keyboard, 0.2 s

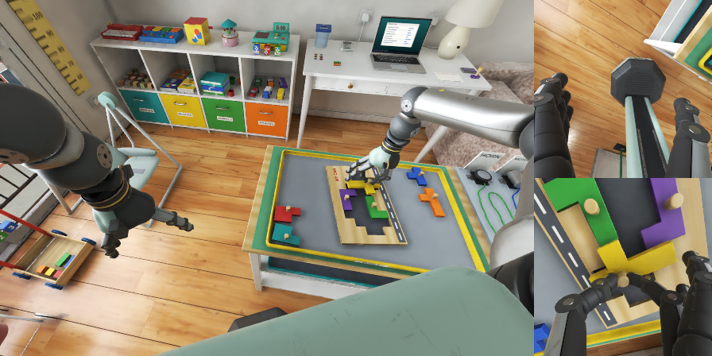R 379 634 483, -10 99 -10, -95 -6 32, 6, tips 0 -13 143, 23 78 145, 0 11 145, -23 78 145. L -248 439 190, 0 100 0, 97 0 25, 126, tips 0 76 145, 23 -74 147, 0 -74 147, -23 -74 147. Base. Camera 695, 0 79 61, 100 0 0

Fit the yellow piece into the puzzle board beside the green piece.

R> f1 e1 x6
